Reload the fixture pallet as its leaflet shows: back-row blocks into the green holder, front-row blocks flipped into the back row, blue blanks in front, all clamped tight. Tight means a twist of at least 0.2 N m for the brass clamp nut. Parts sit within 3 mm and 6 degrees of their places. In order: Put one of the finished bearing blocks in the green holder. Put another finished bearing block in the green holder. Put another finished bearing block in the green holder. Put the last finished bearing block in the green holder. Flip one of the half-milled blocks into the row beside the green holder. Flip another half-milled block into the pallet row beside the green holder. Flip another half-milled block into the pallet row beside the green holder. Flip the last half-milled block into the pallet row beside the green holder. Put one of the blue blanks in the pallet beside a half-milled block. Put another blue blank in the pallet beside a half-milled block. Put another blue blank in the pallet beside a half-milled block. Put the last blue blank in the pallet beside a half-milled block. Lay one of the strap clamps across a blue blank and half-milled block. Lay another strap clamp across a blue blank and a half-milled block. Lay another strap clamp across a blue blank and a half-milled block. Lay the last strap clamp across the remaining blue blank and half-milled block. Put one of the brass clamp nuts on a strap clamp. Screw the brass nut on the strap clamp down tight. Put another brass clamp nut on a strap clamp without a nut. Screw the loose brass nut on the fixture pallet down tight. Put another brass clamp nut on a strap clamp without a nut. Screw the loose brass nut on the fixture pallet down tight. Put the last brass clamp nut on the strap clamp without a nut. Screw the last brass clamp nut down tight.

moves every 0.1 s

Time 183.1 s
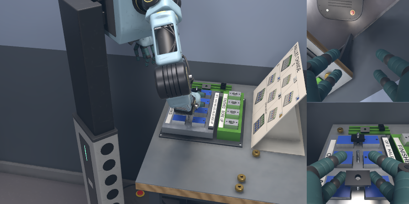C533 R540713580520543588598499478030t519477631i519523631m481525631r481474631e517635479 L492705649500600500441500581052t519534631i519466631m481466631r481534631e419653671

R499500501495501502500m500483495r500517495
R499500501494501502500
R500502501495500501500r500518495
R500505501m500482495
R500510501
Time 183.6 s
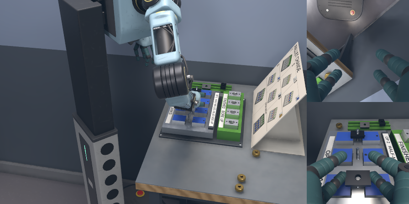C533 R540714580520549585597500478030t519477631i519523631m481525631r481475631e516635479 L492705649500600500441500581052t519534631i519466631m481466631r481534631e419653671

R500514500
R500514500m500481495r500519494
R499512500
R499508500m500481494
Rm500480494r500520494
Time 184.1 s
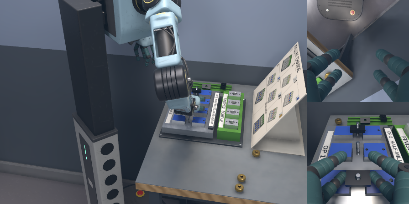C533 R540719580520549585597500478030t519477631i519523631m481525632r481475631e516638481 L492705649500600500441500581052t519534631i519466631m481466631r481534631e419653671

hold
hold
Rt500494500i500507500m500485495r500514495
Rt500491500i500510500m500489496r500510496
Rm500491496r500509496
Rm500492496r500508496
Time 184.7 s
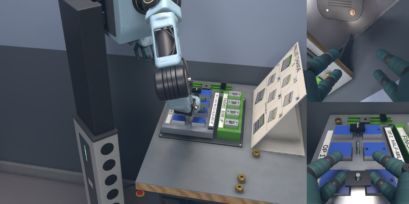C533 R540720580520550585597500478046t519469631i519531631m481526631r481474631e517638481 L492705649500600500441500581052t519534631i519466631m481466631r481534631e419653671

Rm500493497r500507497
Rm500494498r500506498
Rm500495498r500505499
Rm500496499r500503499
Rm500498499r500502500
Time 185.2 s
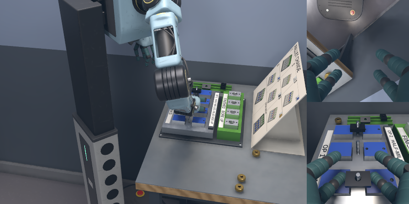C533 R540720580520550585597500478049t519468631i519533631m481526630r481474630e516638481 L492705649500600500441500581052t519534631i519466631m481466631r481534631e419653671

Rm500499500r500501500
Rm500499500r500500501
Rm500500501r500499500
Rm500501501r500498501
Rm500502501r500498501
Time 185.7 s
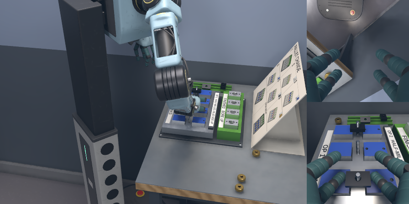C533 R540720580520550585597500478049t519468631i519533631m481528631r481472631e517638481 L492705649500600500441500581052t519534631i519466631m481466631r481534631e419653671

Rm500503501r500497501
Rm500504500r500496500
Rr500496500
Rr500496500
hold
Rr500497501
Rr500497501
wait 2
R502495506499500499500
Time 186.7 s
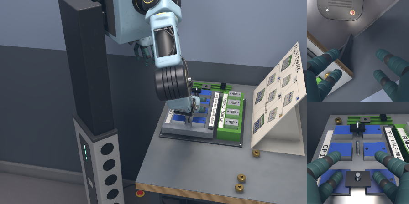C533 R540720580520550585597500478049t519468631i519533631m481532631r481467631e517638481 L492705649500600500441500581052t519534631i519466631m481466631r481534631e419653671

R505489513498498498500
R509482523495495493500r500499500
R513477532492491487500r500501499
R517473542485483476500
R520472549479474467500r500501500e533517518
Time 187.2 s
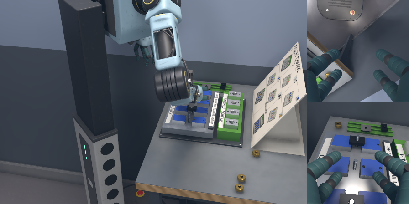C533 R544713590519554582598485488049t519468631i519533631m481532631r481467631e517641484 L492705649500600500441500581052t519534631i519466631m481466631r481534631e419653671

R521474551474467461500e553517525
R521478548472462458500 L500500500
R521483545471458458500
R519487542470454459500
R518491541470451461500
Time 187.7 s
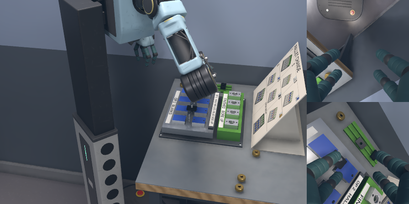C533 R550706609516569570571442540049t519468631i519533631m481532631r481467631e539648498 L492705649500600500441500581052t519534631i519466631m481466631r481534631e419653671

R516494540471448463500
R515497539472446466500
R515500538472444469500
R515504537473442471500
R515508535474440474500
